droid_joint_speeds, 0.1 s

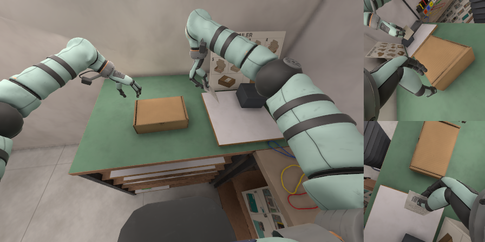R joints 96 34 -64 51 147 -147 33, 562 -173 177, -43 -62 -65, 19 64 -74, 0, tips 12 33 103, 16 41 104, 3 43 104. L joints 84 46 -62 58 145 -91 -41, 608 148 122, 0 -2 -100, 6 100 -2, 44, tips 13 -11 104, 18 -68 105, 4 -67 105. Torso joints 210. Base. Head -8 44. Camera 161 -11 502, 59 -10 -80, -14 -99 2

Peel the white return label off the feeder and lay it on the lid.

[0.08, -0.32, -0.14, 0.30, -0.25, 0.16, -0.92, 1.00, 0.000, 0.000, 0.000, 0.000, 0.000, 0.000, 0.000, 0.000, 0.000, -0.03, -0.03, -0.01, -0.03, -0.02, 0.02, -0.03, 0.45, 0.000, 0.000, 0.000, 0.000, 0.000, 0.000, 0.000, 0.000, 0.000, 0.015, 0.000, 0.000, 0.00, 0.00, 0.00]
